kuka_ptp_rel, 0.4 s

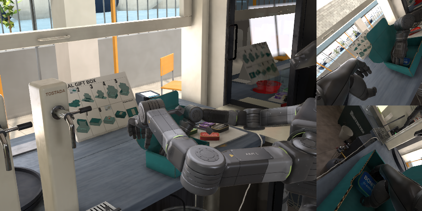R joints 68 21 -62 80 75 -67 -38, 551 -7 20, 24 -5 -97, 12 99 -2, 66, tips 15 7 124, 21 87 125, 4 89 125, -13 87 122, -27 89 109. L joints 103 57 -89 95 100 -49 -3, 550 209 203, 20 -17 -97, -73 63 -26, 41, tips 15 -18 124, 21 -75 125, 4 -75 125, -13 -75 122, -28 -78 109. Torso joints 380. Base. Camera -116 1232 729, 48 -82 -31, -86 -50 -2

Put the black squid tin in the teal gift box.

R: PTP_REL {A1 6.00, A2 -0.06, A3 2.77, A4 1.44, A5 2.35, A6 -6.30, A7 3.87}
R: GRIP(66.8)
R: SET_thumb({thumb_x 0.0, thumb_y -1.2, thumb_z 0.0})
R: SET_index({index_x 0.0, index_y 1.0, index_z 0.8})
R: SET_middle({middle_x -0.2, middle_y -1.1, middle_z 0.0})
L: GRIP(40.9)
